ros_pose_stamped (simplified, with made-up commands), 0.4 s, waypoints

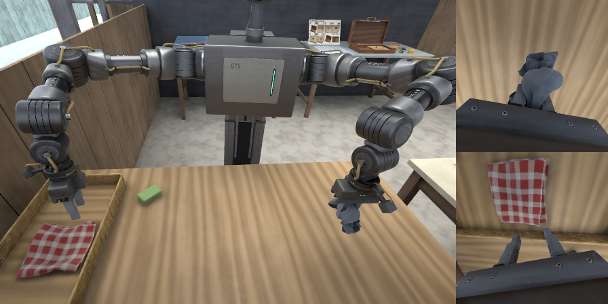R 551 -513 130, 13 2 -99, -94 -33 -13, 48. L 539 270 147, 0 0 -100, 6 -100 0, 19. Base. Camera 966 -69 683, -79 -1 -61, -4 100 3
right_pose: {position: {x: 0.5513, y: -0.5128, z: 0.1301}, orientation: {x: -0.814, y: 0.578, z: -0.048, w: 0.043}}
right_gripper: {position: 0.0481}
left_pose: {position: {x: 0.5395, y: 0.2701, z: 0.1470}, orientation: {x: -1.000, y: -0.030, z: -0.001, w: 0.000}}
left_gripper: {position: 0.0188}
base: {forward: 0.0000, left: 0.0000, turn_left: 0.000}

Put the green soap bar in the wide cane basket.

right_pose: {position: {x: 0.4689, y: -0.4457, z: 0.1201}, orientation: {x: -0.877, y: 0.480, z: -0.026, w: 0.019}}
right_gripper: {position: 0.0631}
left_pose: {position: {x: 0.5405, y: 0.2708, z: 0.1473}, orientation: {x: -0.999, y: -0.032, z: -0.001, w: 0.001}}
left_gripper: {position: 0.0099}
